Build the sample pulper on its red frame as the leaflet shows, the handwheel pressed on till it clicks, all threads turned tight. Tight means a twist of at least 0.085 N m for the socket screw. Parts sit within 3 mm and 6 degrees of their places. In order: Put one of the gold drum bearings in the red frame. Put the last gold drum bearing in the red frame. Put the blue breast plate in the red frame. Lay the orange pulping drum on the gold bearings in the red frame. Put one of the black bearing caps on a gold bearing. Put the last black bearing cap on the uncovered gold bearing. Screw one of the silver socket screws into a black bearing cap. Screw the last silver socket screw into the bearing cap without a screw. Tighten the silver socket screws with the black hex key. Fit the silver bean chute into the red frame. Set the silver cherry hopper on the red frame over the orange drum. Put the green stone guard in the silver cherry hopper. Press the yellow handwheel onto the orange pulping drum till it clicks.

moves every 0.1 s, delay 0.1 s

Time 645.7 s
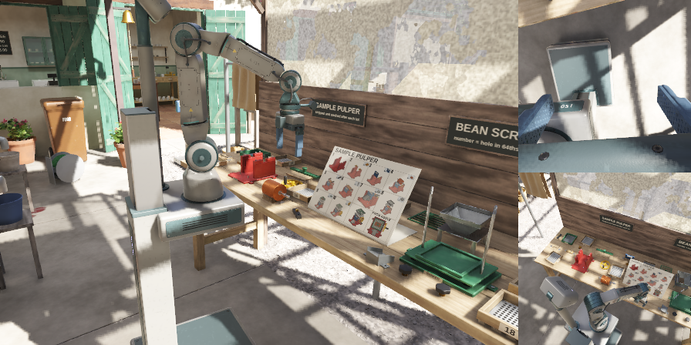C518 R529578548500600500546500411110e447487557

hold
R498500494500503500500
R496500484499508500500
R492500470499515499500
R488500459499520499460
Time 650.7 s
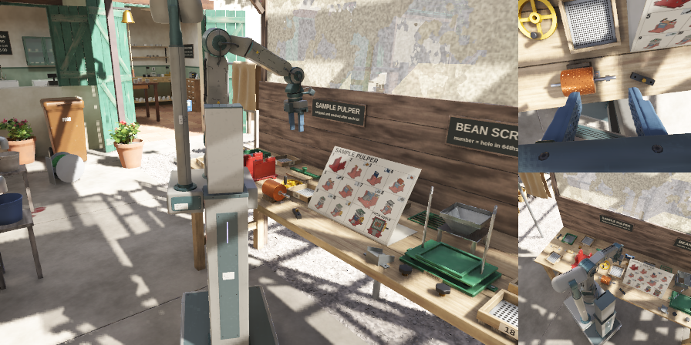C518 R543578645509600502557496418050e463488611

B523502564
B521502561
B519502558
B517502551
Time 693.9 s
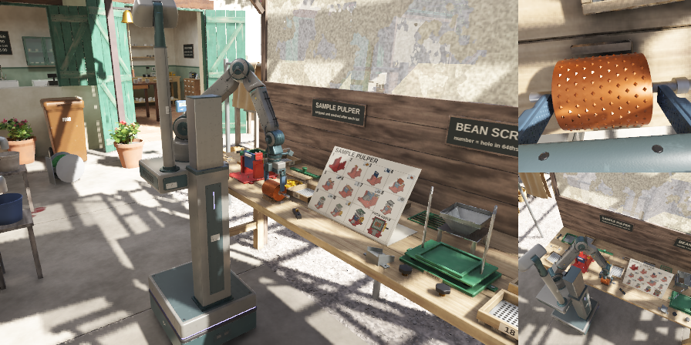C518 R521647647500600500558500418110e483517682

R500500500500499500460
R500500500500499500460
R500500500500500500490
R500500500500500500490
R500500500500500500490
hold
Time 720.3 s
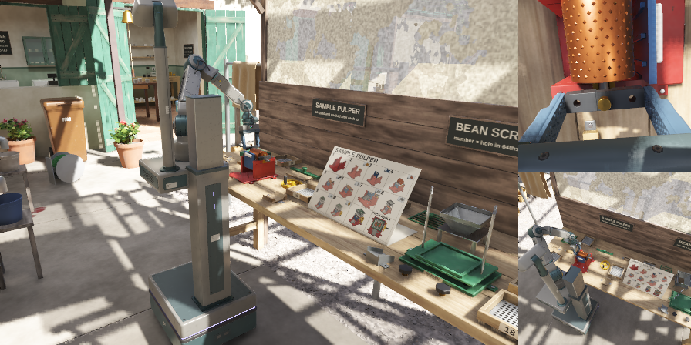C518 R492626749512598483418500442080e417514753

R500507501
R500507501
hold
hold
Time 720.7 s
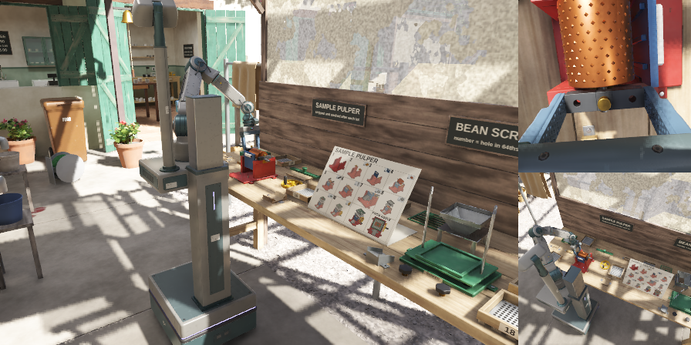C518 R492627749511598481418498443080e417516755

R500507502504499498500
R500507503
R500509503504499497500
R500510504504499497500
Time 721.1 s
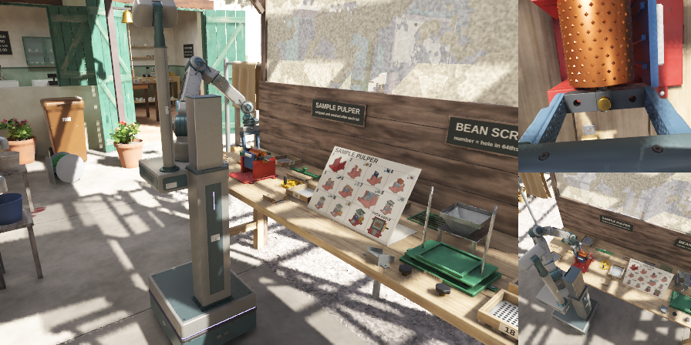C518 R492627749511598481418498443080e418515755

R500513504
R500515504505499497500
R500517504
R500520504
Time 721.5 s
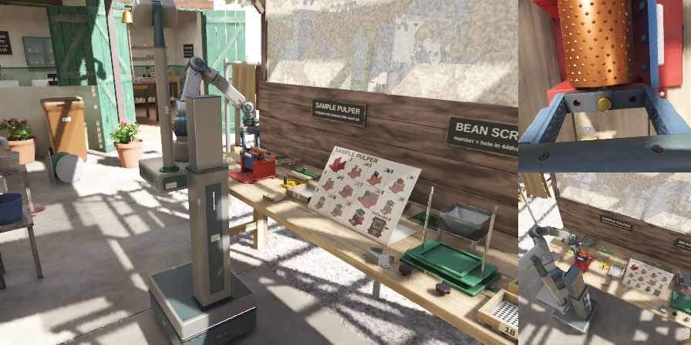C518 R492627749511597480418498443080e417516755

R500523504
R500526504
R501528505
R500530505
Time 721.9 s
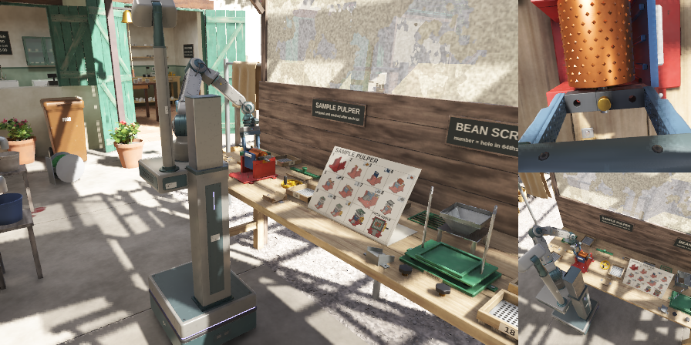C518 R493628749511597477418496443080e417518757

hold
R504502502500500501500 B500500500
R505502502500500501500
R507501502501500497500
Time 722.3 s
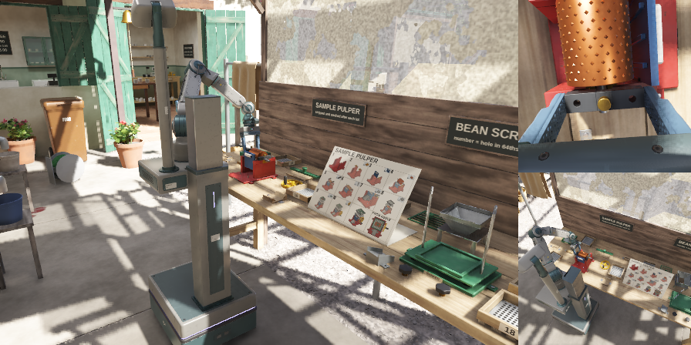C518 R494628750510596474418494444080e417520759

R497499498
hold
hold
hold
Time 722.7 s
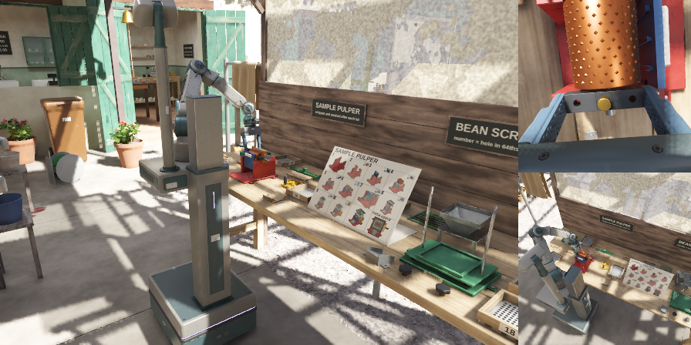C518 R494629750512596476417496444080e417519758

hold
hold
hold
hold
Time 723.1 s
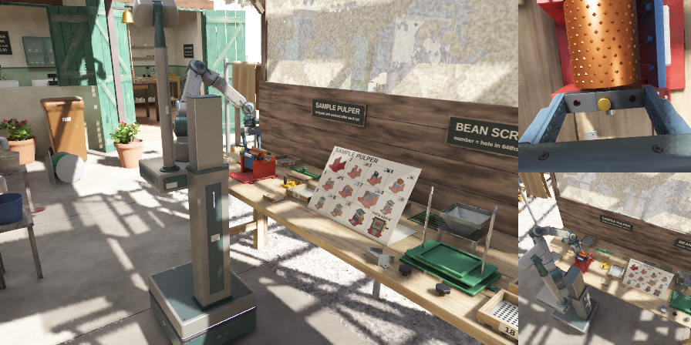C518 R494628750512596476418496444080e417519759

hold
hold
hold
hold
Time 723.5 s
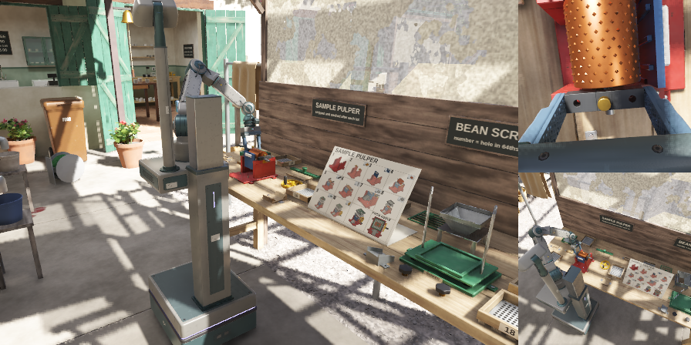C518 R494628750512596476418496444080e417520759

R500498500
R499495500
R498493501502500500500
R497494501503499500500
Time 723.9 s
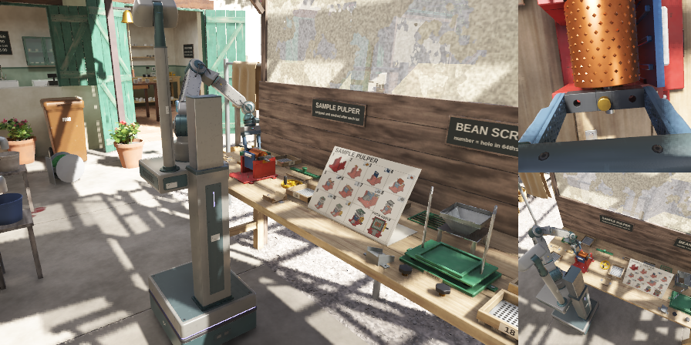C518 R494627750512596476418496443080e416519758

R497496501504499500500
R497499500504499500500
R498503500503500500500
R499506499502500500500
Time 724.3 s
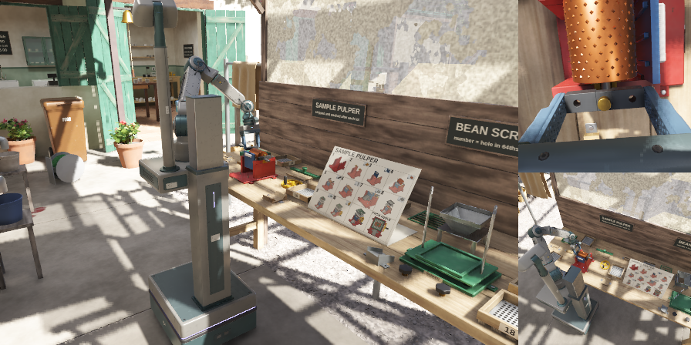C518 R493626750512598481418499442080e416515755

R500506500
R500505500
hold
hold
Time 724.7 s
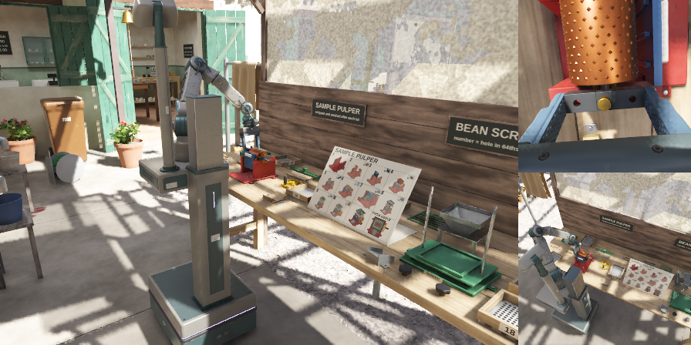C518 R493629750512598483418500442080e418515755

hold
hold
R500500500
hold
R499501501
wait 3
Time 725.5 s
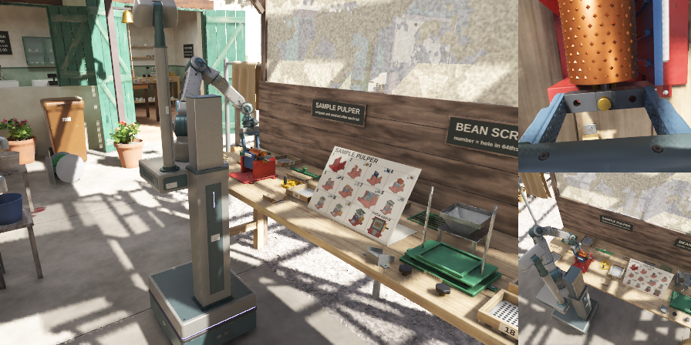C518 R492629750512598483418500442080e418516755

R501499499
R501500499
R501501499
R500503499
R500504499
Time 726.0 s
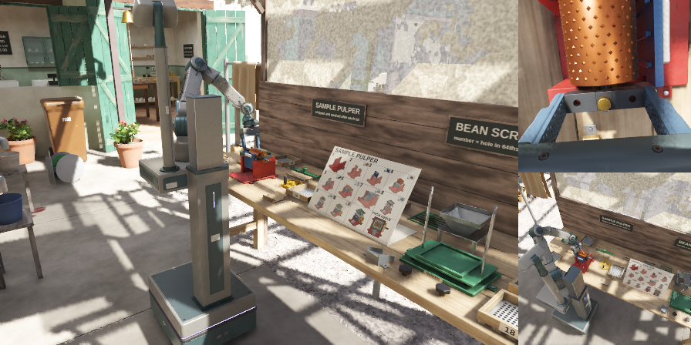C518 R493629750512598483418500442080e418516755

R500505499
R500506500
R500506500
R500506500
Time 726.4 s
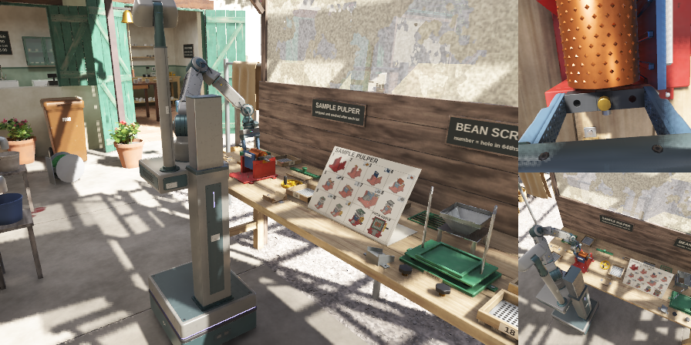C518 R493632749512598483418500442080e419517756

R500505500
hold
hold
R500502500501500500510
